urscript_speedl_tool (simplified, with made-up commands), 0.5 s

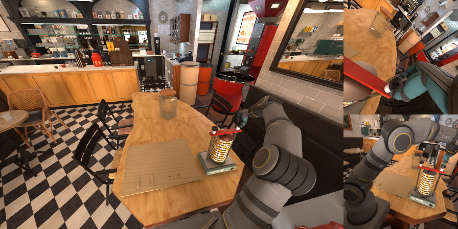R 398 427 541, 0 100 2, 2 -2 100, 16, tips 13 19 104, 13 57 105, 5 37 53. Base. Camera 789, 0 56 83, 100 0 0

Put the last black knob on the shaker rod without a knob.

speedl(in_tool([-0.002, -0.003, 0.001, 0.01, 0.00, 1.76]), a=5)
rq_move(253)
set_thumb([0.000, 0.000, 0.000])
set_index([0.000, 0.000, 0.000])
set_middle([0.000, 0.000, 0.000])
set_base([0.000, 0.000, 0.000])
